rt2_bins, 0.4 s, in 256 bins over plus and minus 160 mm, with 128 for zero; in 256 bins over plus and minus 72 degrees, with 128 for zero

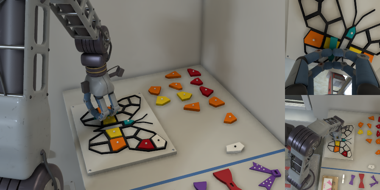R 536 386 846, 0 0 -100, 39 -92 0, 0, tips 18 -8 130, 18 8 130, -18 6 130, -18 -6 130. Base. Camera 411 -519 1468, 23 82 -52, 95 -30 -5

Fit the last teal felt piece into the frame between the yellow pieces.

0 130 108 118 127 128 115 255 128 128 128 128 128 128 128 128 128 128 128 128 128 128 128
